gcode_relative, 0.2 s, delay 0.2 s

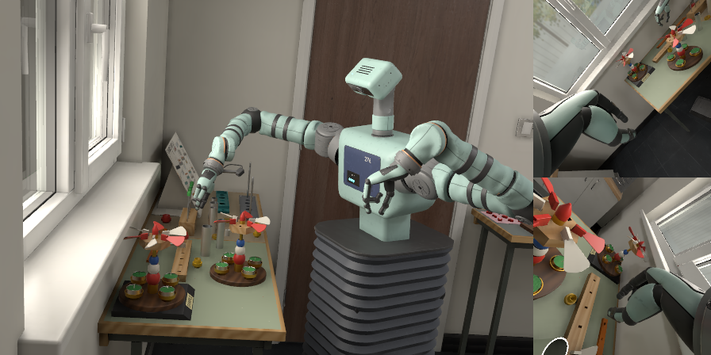R 549 -196 185, 19 -6 -98, 71 70 9, 9, tips 13 24 104, 13 55 105, 5 37 63. L 340 379 342, 1 0 -100, -90 43 -1, 7, tips 13 -25 105, 13 -54 106, 5 -37 62. Base. Camera 1144 1347 689, -46 -86 -23, -89 45 9

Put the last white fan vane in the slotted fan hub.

T1 G91 G1 X6.3 Y-24.4 Z-34.3 A-2.2 B-2.1 C6.2 S9.3
T2 G91 G1 X0.0 Y0.0 Z0.0 A0.0 B0.0 C0.0 S7.1
